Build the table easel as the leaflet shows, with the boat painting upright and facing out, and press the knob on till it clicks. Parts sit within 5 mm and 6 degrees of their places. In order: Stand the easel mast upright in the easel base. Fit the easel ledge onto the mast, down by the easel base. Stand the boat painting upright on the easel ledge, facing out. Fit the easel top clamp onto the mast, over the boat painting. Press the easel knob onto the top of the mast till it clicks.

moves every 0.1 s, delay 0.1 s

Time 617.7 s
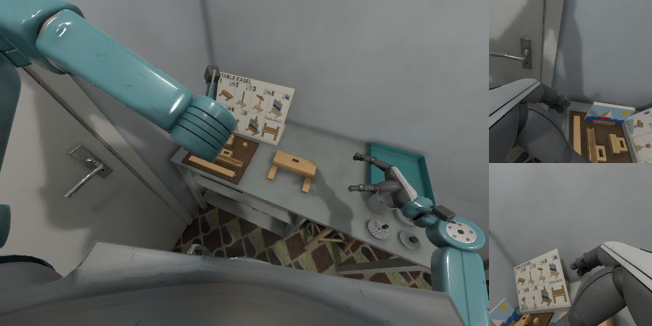C555 R584602316415527545544490589096t515488623i521606624m504606625e587603207 L475573332527565571596472489096t515512623i521394624m504394625e426509311 E507555

hold
L501500500
L503501500500499497500
L506502499500498493500
L510504499500497489500e497511503
L514505498500496485500e495518505
L516506498499494481500e493523505
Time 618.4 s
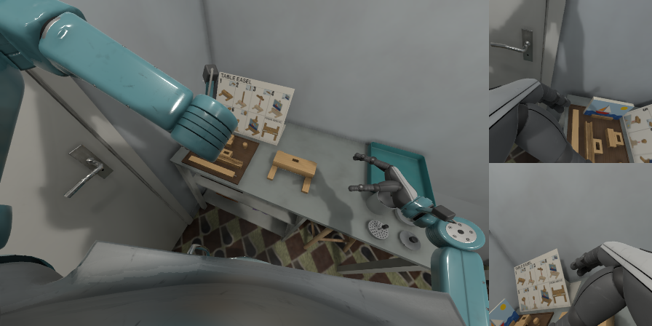C555 R584602316415527545544490589096t515488623i521606624m504606625e587603207 L478574332532561572592462492096t515512623i521394624m504394625e425514312 E507555

L518505499499491476500e492524504
Re500500500 L520505500498488472500e490529504
L521503501497486469500e488534503
L519503502496483467500e487537501
L515501504495479465500e486539498
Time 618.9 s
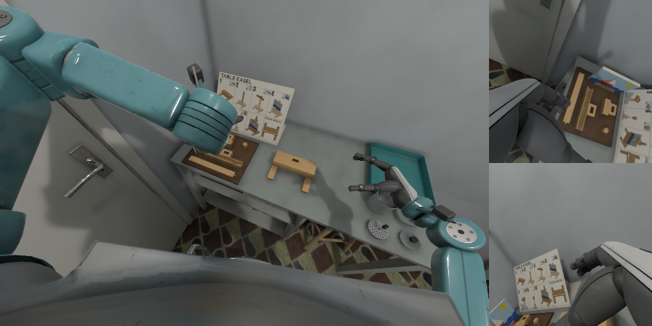C555 R584601316415527545544490589096t515488623i521606624m504606625e587603207 L489575331542546578564424511096t515512623i521394624m504394625e420529314 E507555

L511500508494475463500e484541495
L506501511493472462500e482544492
L500501515492469461500e481544488
L493501519491466461500e480543484
L484503521491464461500e478542479
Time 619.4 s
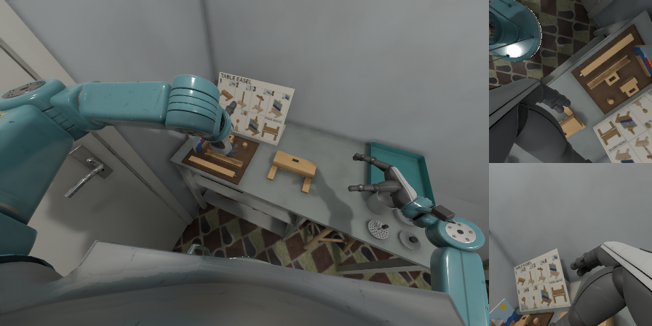C555 R584602316415527545544490589096t515488623i521606624m504606625e587603207 L491576338525533591490407536096t515512623i521394624m504394625e412552309 E507555

L476505523491462462500e478541475
L468508524491460464500e478538472
L460510525492459466500e478533469
L454512523493459468500e477529466
L448513521494460470500e477525465
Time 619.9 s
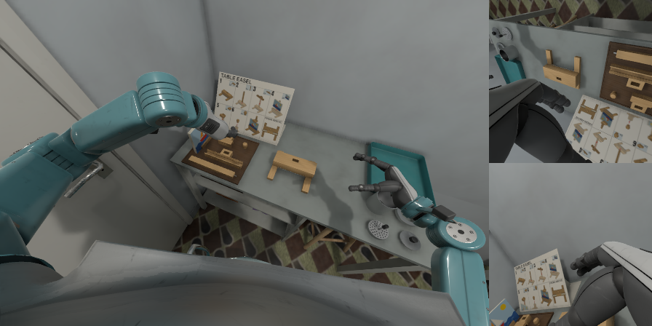C555 R584602316415527545544490589096t515488623i521606624m504606625e587603207 L474580350483545588418445513096t515512623i521394624m504394625e400570294 E507555

L444514518496461472500e478521464
L441514515498463475500e479517464
L440512512500465478500e480512464
L440510508501467480500e482507466
L442507505503469483500
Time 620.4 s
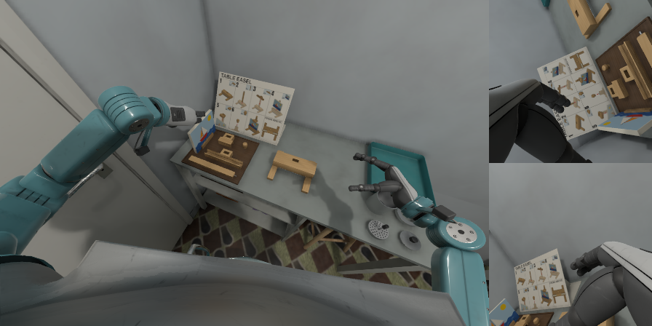C555 R584602316415527545544490589096t515488623i521606624m504606625e587603207 L443587357457564563412486454096t515512623i521394624m504394625e389578276 E507555

L446505503504472485500
L450503501505476487500
L455501500506479490500e487497477
L460498499506482492500e489495481
L467497499505485493500e491495484
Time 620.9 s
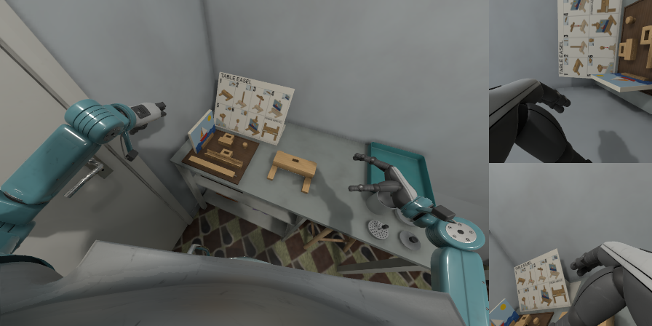C555 R584602316415527545544490589096t515488623i521606624m504606625e587603207 L416589358449571548441511420096t515512623i521394624m504394625e382577263 E507555

L473497498504488495500e493496487
L479497498504491496500e494497490
L485498499503494498500e496497493
L491498500502497499500
L496499500
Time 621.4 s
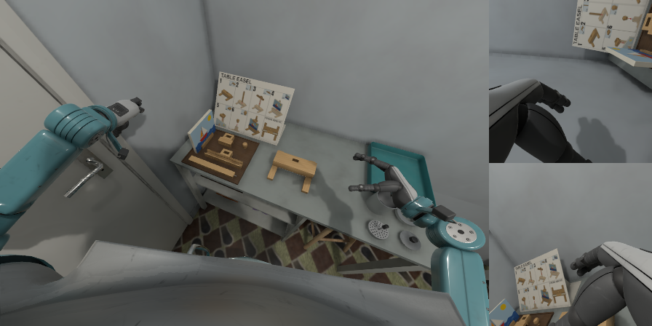C555 R584602316415527545544490589096t515488623i521606624m504606625e587603207 L404588357447573544456521412096t515512623i521394624m504394625e379575258 E507555

L499500500500499500500
hold
hold
hold
Le503505499
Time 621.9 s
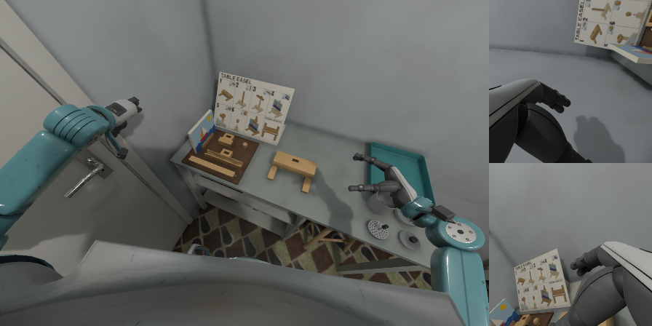C555 R584602316415527545544490589096t515488623i521606624m504606625e587603207 L404588357447573543457521412096t515512623i521394624m504394625e379575258 E507555

Le511517499
Le520528499
Le526532500
Le529531501
Le531529502
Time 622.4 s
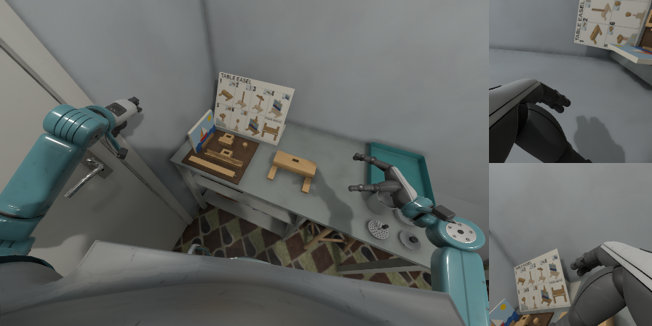C555 R584602316415527545544490589096t515488623i521606624m504606625e587603207 L404588357447573543457521412096t515512623i521394624m504394625e389588258 E507555

Le532527504
Le532524505
L500500500e522515503
Le509505501
hold
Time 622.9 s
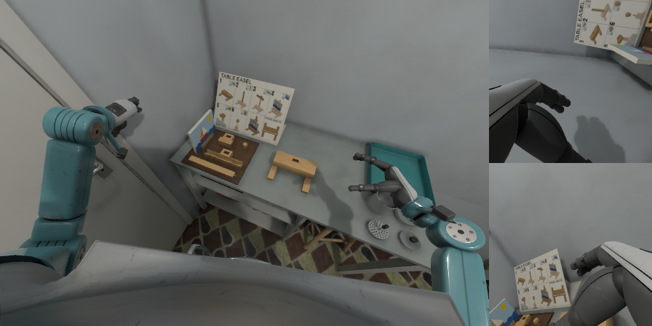C555 R584602316415527545544490589096t515488623i521606624m504606625e587603207 L404588357447573543457521412096t515512623i521394624m504394625e402597259 E507555

hold
hold
hold
B499502494
B497504482
B494507469
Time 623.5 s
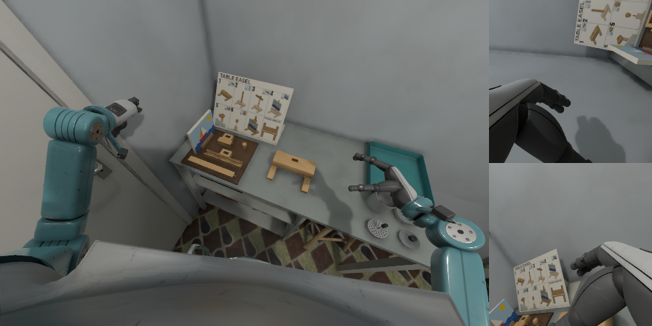C555 R584602316415527545544490589096t515488623i521606624m504606625e587603207 L404588357446573543457521412096t515512623i521394624m504394625e402597259 E507555

L500500499 B492510458
B490513448
B489515439
B488517432
B488519427
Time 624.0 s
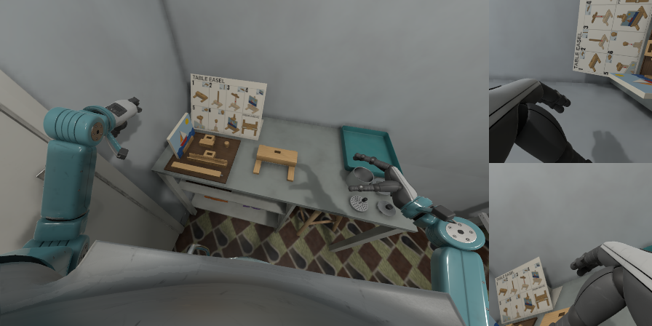C555 R584602316415527545544490589096t515488623i521606624m504606625e587603207 L404588357446573543457521412096t515512623i521394624m504394625e402597259 E507555

B487519424
B487519424
B487518426
B488517430
B489516436
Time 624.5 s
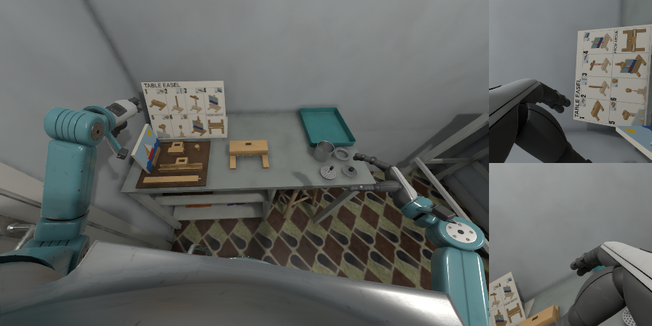C555 R584602316415527545544490589096t515488623i521606624m504606625e587603207 L404588357446573543457521412096t515512623i521394624m504394625e402597260 E507555

B490514444
B492512453
B494509464
B495506476
B498502488
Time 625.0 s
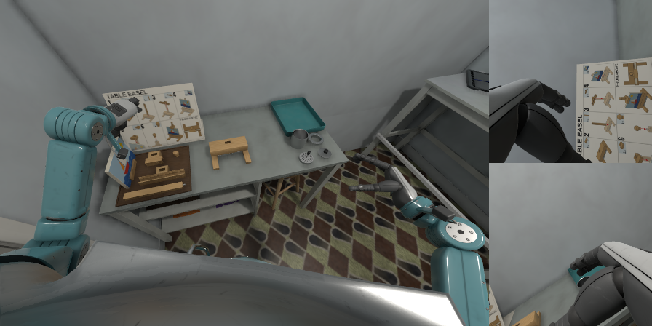C555 R584602316415527545544490589096t515488623i521606624m504606625e587603207 L404588357446573543457521412096t515512623i521394624m504394625e402597259 E507555

hold
hold
hold
hold
hold
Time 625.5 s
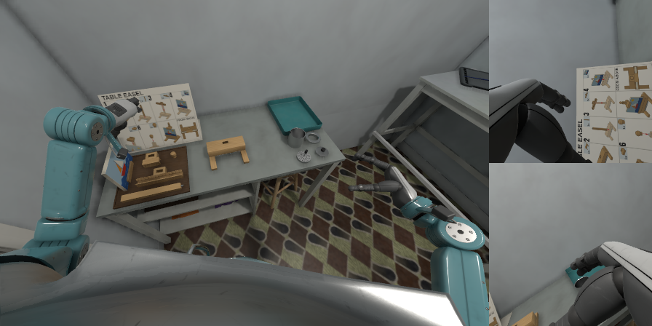C555 R584602316415527545544490589096t515488623i521606624m504606625e587603207 L404588357447573543457521412096t515512623i521394624m504394625e402597259 E507555

hold
hold
E512489
E538464
E570434
E594412
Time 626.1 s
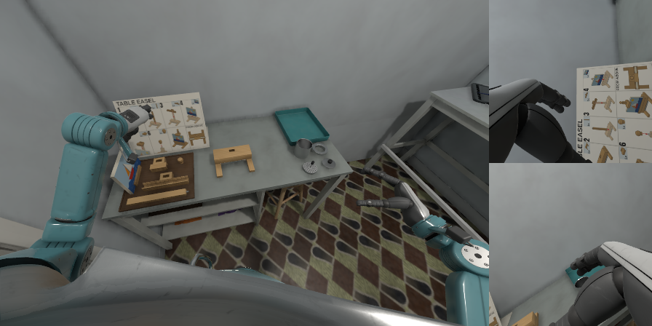C548 R594604302421527556555490583096t515488623i521606624m504606625e583606194 L421590366453573550446521418096t515512623i521394624m504394625e406599270 E515548

E599408
E583423
E552452
hold
hold
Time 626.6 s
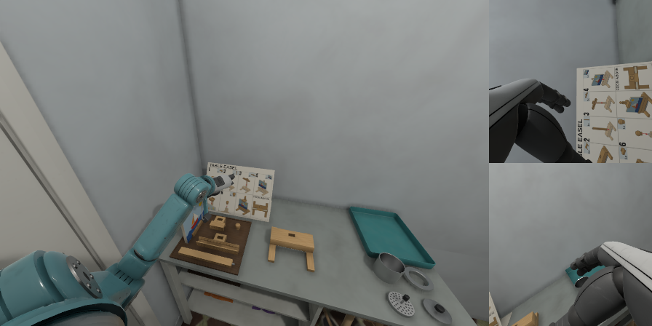C527 R615612258449527581583490555096t515488623i521606624m504606625e563613162 L479598383475573564419521445096t515512623i521394624m504394625e428607299 E537527

hold
hold
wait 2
L499502498498498499500t500497501i500503501m500503500
L497504496496496498500t500492501i500508501m500509500
L494506493493492496500t500488501i500511501m500512500
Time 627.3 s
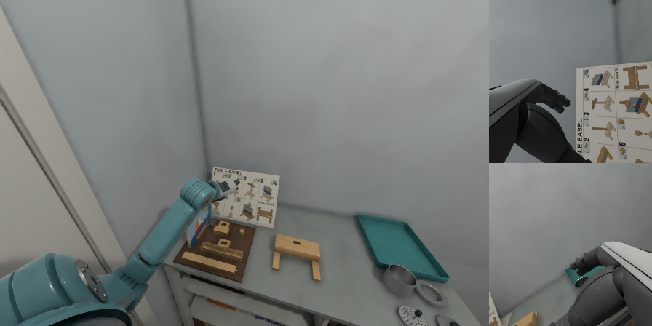C527 R615612256449527582583490555096t515488623i521606624m504606625e562614161 L480599382475574563420521444096t515510624i521396625m504396625e430608300 E538526

L491509491491489495500t500488500i500512500m500512500
L489511489489487494500t500489500i500511500m500512500
L489511489488487494500t500488500i500511500m500512500
L489512489488486493500t500486500i500511500m500512500
L489512489488486493500t500488500i500511500m500512500
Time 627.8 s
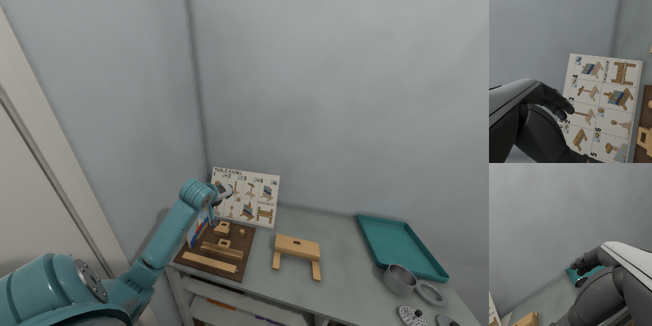C527 R615612256449527582583490555096t515488623i521606624m504606625e562614161 L475604377473586543435516426061t515491625i521416626m504415625e435611298 E538526

L489512488488486494500t500490500i500510500m500510500
L488512488488487494500t500494499i500505499m500503499
L488512489488486494500t500501500i500502500m500501500
L488512489488486493500t500499500i500502500m500502500
L489512489488487494500t501490498i500508499m500504499
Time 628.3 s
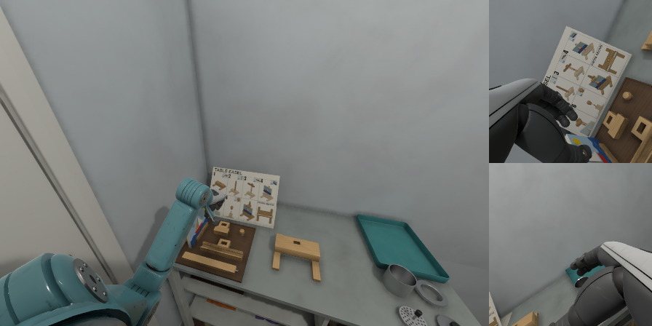C527 R615612256449527582583490555096t515488623i521606624m504606625e562614161 L469611370476596517458505410040t515481624i521426625m504425625e439613296 E538526

L489511489489488494500t500499500i500501500m500502500
L492509492491491496500t500494499i500504499m500502500
L494506495494494497500t499504501i500497501m500499501
hold
hold
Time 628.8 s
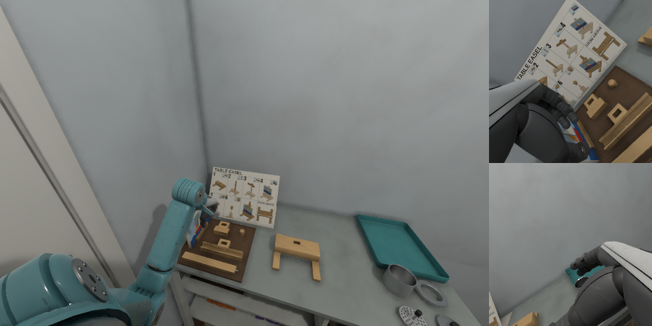C527 R615612256449527582583490555096t515488623i521606624m504606625e562614161 L465615365483599498473494404033t515477624i521430625m504428625e441613295 E538526

Lt500501500i500499500
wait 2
R500501500 L500501500
R500505500e501504499 L500505500e500505500
R500511500e501510498 L500511500e500511501
R500517500e502515498 L500517500e499517502
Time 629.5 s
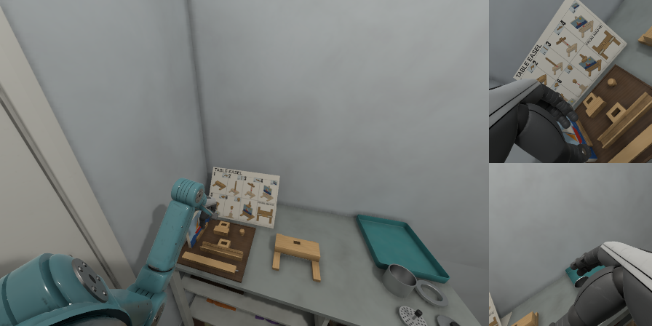C527 R615612256450527582583490554096t515488623i521606624m504606625e562614161 L465616365483599498473493404036t515478624i521428626m504427625e441614295 E538526

R500521501e501519499 L500521500e498521501
R500526500e500521500 L500526500e498523499
R500528500e499521501 L500529500e498524498
R500525500e500521500 L500526500e499523500
R500524500e500521500 L500524500e500523501
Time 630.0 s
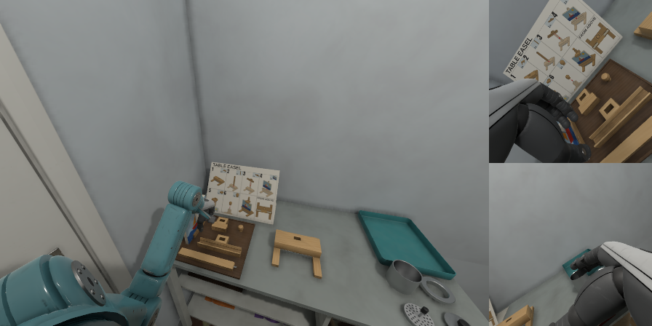C527 R613614254449527582583490555096t515488623i521606624m504606625e560614158 L463618362483599498473493404036t515478624i521428626m504427625e438615292 E538526

R501523500e501521500 L500522500e500522502
R501521500e501520500 L500521500e500522503
R500521500e501520500 L500521500499499501500e499522503
R500522500e500520500 L500522500e499522503
R500523500e499520501 L500522501500500500500e499522501
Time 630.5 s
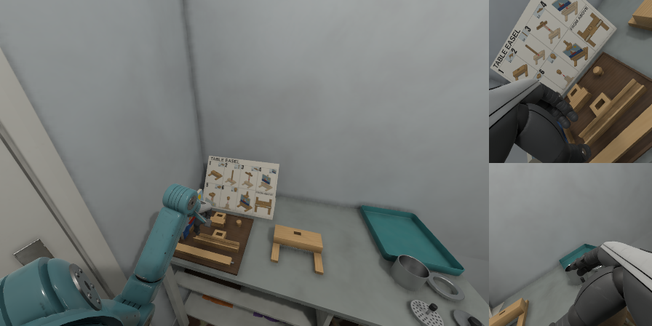C527 R611614251449527582583490555096t515488623i521606624m504606625e558613155 L460618359483598497474492404036t515478624i521428626m504427625e436615290 E538526

R500521500499500501500e500520500 L500521501e499522501
R500520500e500520500 L500521500e500522501
R500521500500500500500e500520500 L500521500e500522501
R500521500e499519500 L500521500e499522502
R500521500e499520500 L500521500e499522502
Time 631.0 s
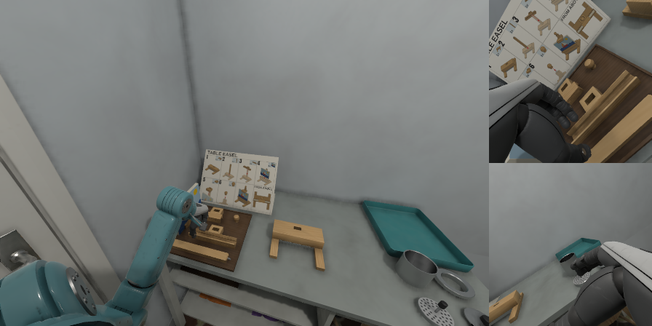C527 R608614247449527582583491555096t515488623i521606624m504606625e555612152 L458617356483599497473493404036t515478624i521428626m504427625e433615287 E538526

R500521500e499520501 L500521500e499522502
R500521500e499520501 L500521500e499522501
R500521500e499519501 L500521499e499522501
R499519500e499519500 L500520499e498521502
R500515500e500518499 L500516500e498520505
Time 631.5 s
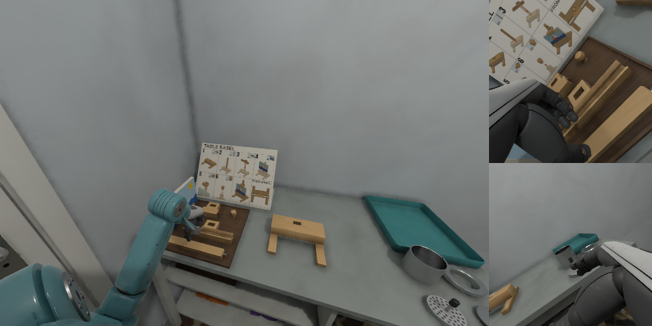C527 R605613243449527582583491555096t515488623i521606624m504606625e552610148 L455617352483598497473493404036t515478624i521428626m504427625e429615284 E538526

R500510500e501513499 L500510500e498515505
Le498507503
L499500500501500500500
hold
R500501500 L500501500
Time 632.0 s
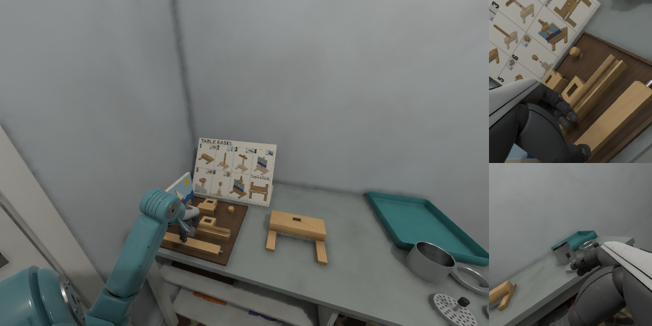C527 R603611241449527582583491555096t515488623i521606624m504606625e551608146 L453614350483599498473494404036t515478624i521428626m504427625e427613283 E538526

hold
hold
L500506500
L501512500
L501518500
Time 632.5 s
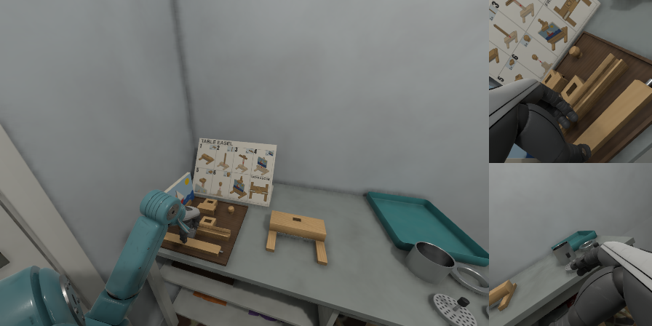C527 R603611241449527582583491555096t515488623i521606624m504606625e551608146 L453617350483599498473494404036t515478624i521428626m504427625e426614281 E538526

L501522500
L500522500
L500518500t500498500i500504500m500503500
L500512500t500495500i500506500m500505500
L500508500i500506500m500505500
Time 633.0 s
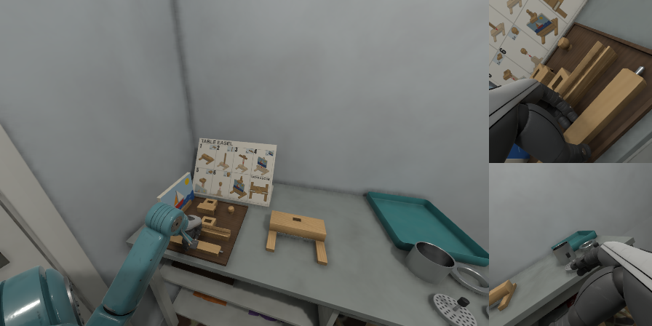C527 R603611241449527582583491555096t515488623i521606624m504606625e551608146 L453626350483599498473494404031t515477624i521431626m504430625e426615274 E538526

Lt500496500i500506500m500505500
Lt500501500i500501500m500505500
Lt500496499i500504499m500502499
Lt501484496i500511497m500504498
L500503499t503474492i499517495m500507497
Lt503472490i499519493m500509496
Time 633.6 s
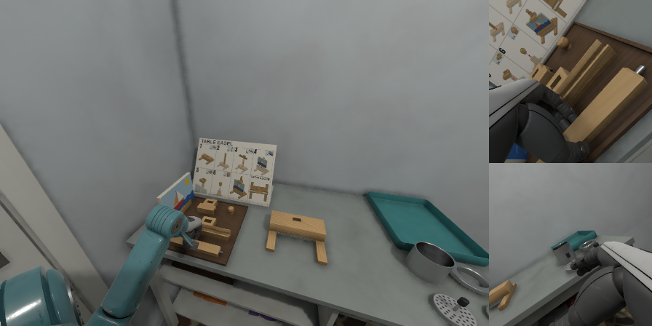C527 R603611241449527582583491555096t515488623i521606624m504606625e551608146 L453626350483599499473495404025t515474624i521434625m504434625e426616274 E538526

Lt503472490m500510496
Lt503473491
hold
hold
hold
L500498499
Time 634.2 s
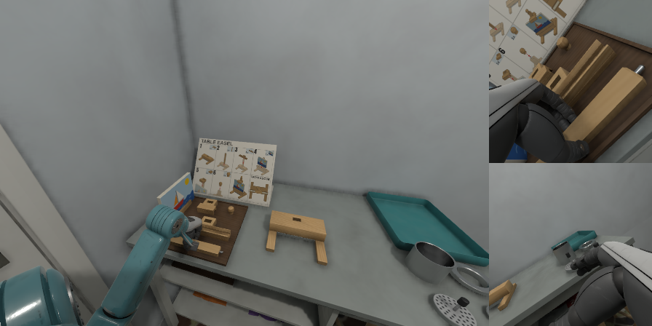C527 R603611241449527582583491555096t515488623i521606624m504606625e551608146 L453626350483599499473494404024t515474624i520435625m504434625e426616274 E538526

L500492499499500499500
L503482502500499498500t502475492i500517495m501508497
L508475504502497497500t502480494i500513496m501506498
L517472506504495493500
L525471508506492490500t502478493i499515495m500507497
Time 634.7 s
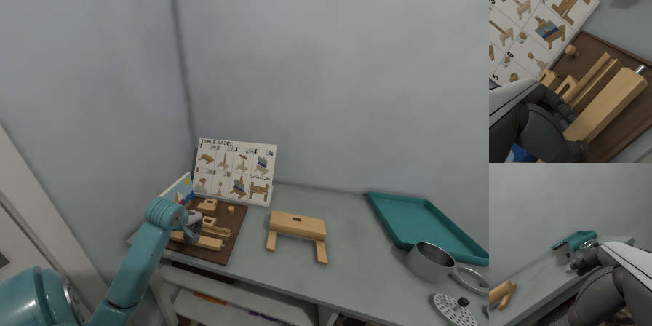C527 R603611241449527582583491555096t515488623i521606624m504606625e551608146 L457617351489599501477498403025t515474624i521435625m504434625e430615280 E538526

L531472510507490488500t502475492i499517494m500509497
L533474510508489486500t503472490i499519493
L533475509508489486500
L532476508508489486500
L532477507508489486500m500509496
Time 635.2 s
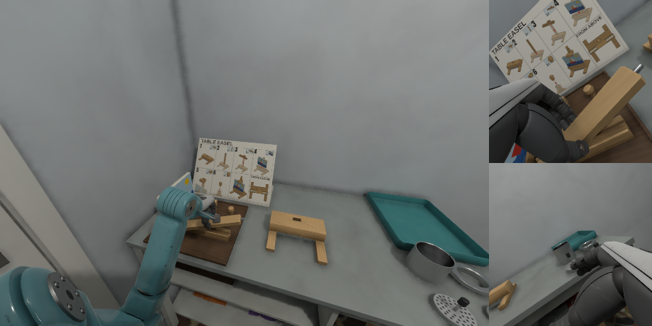C527 R603611241449527582583491555096t515488623i521606624m504606625e551608146 L474604357511598514498515401024t515473624i520435625m504434625e445616287 E538526

L532478506508489486500e519499507
L532478505508489486500e511497508
L531480505508489486500e507496509
L531481504508489486500e506496509
L530482503507489486500e509497507
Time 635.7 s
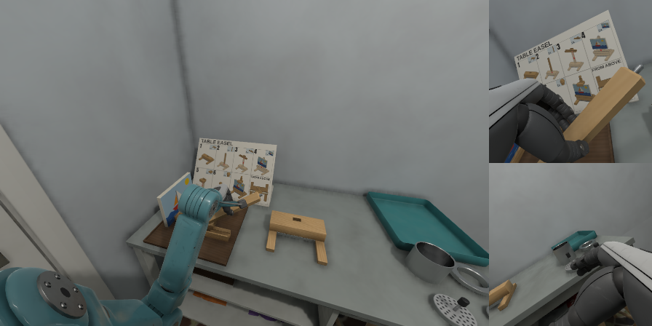C527 R603611241449527582583491555096t515488623i521606624m504606625e551608146 L492592360530590532522526406024t515474624i520435625m504434625e452615291 E538526

L530482503508489486500e511496507
L531484503508489486500e514497505
L531486502508489486500e513496507
L531486501507489486500e511495510
L529487501508489486500e512494509
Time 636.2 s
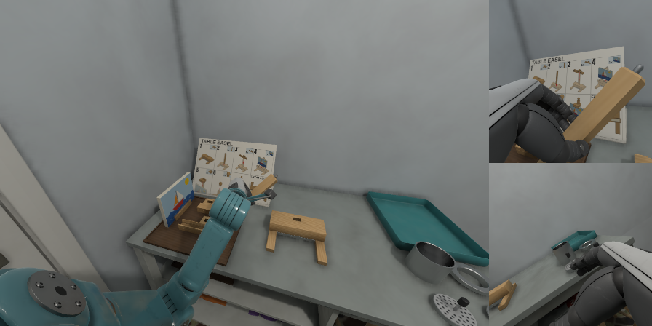C527 R603611241449527582583491555096t515488623i521606624m504606625e551608146 L508584362543575551548529417024t515474624i520435625m504434625e459612295 E538526

L529488502508489486500e515494507
L530490501508490485500e518494506
L530490501508489485500e523495501
L530492501507489486500t502473491e528495495
L530493501507489486500e530494492
